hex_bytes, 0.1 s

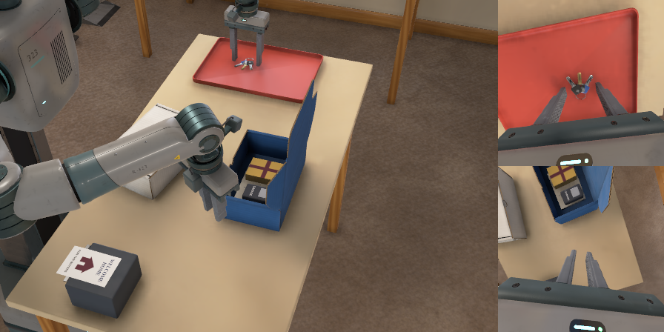R -78 924 818, 5 98 17, 67 9 -74, 24. L -16 1082 1592, -1 100 0, -94 -1 35, 71. Base. Camera 1106, -1 70 71, 100 1 0

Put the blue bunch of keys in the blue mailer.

800800800800800800CFE80080080080080080072E800800800
